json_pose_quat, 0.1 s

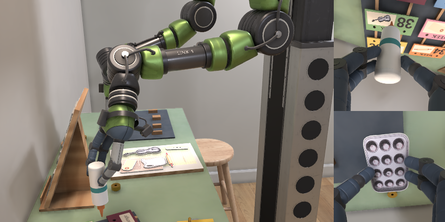R 468 -218 80, 5 1 -100, 8 100 2, 41, tips 0 -29 145, 12 29 146, -12 29 146. L 494 366 172, 41 14 -90, -33 94 0, 25, tips 0 22 145, 12 -20 147, -12 -21 147. Base. Camera 447 1049 540, -13 -93 -33, -99 15 -2
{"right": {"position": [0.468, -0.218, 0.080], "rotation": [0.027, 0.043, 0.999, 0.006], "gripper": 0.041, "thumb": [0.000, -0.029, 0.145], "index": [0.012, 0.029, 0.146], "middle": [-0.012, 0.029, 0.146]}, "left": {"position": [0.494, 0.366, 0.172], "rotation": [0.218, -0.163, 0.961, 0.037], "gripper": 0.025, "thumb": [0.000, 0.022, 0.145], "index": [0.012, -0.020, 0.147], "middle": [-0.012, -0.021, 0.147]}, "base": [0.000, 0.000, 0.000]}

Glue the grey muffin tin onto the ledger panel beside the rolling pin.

{"right": {"position": [0.420, -0.170, 0.098], "rotation": [0.101, -0.123, 0.987, 0.009], "gripper": 0.026, "thumb": [0.000, -0.016, 0.142], "index": [0.012, 0.019, 0.144], "middle": [-0.012, 0.018, 0.144]}, "left": {"position": [0.493, 0.366, 0.173], "gripper": 0.010, "thumb": [0.000, 0.006, 0.139], "index": [0.012, -0.007, 0.142], "middle": [-0.012, -0.009, 0.143]}}
